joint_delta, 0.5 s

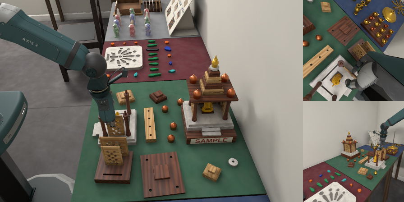R joints 3 19 106 54 84, 536 11 143, -1 60 -80, 5 -80 -60, 9, tips 15 27 124, 18 58 109, 6 44 74. Torso joints 574. Base. Camera 685 -630 766, -1 75 -66, 100 -2 -4

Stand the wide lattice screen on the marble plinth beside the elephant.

R523524426556183501t500499500i500500499m500500501 B500500500
